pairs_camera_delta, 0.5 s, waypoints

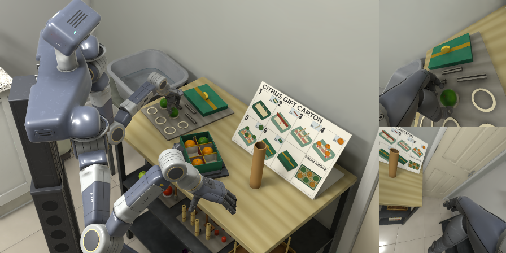R 63 238 1406, -1 76 65, 99 -9 12, 96, tips 15 -12 123, 21 106 124, 4 106 125, -13 107 122, -28 104 102. L -76 -86 2232, -2 78 62, -49 53 -69, 31, tips 15 -15 124, 15 -78 125, 6 -44 74, -10 -40 66, -21 -40 59. Base. Camera 2335, 0 -76 -65

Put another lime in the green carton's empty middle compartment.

R: position x=+0 y=+0 z=+0 rotation rx=+0.0 ry=+0.0 rz=-0.1 | L: position x=+0 y=+11 z=+9 grip=+1 thumb thumb_x=+0 thumb_y=+1 thumb_z=+0 index index_x=+0 index_y=-1 index_z=+0 middle middle_x=+0 middle_y=+0 middle_z=+0 ring ring_x=+0 ring_y=+0 ring_z=+0 little little_x=-1 little_y=+0 little_z=+0 | base forward=+0 left=+0 turn_left=+0.0
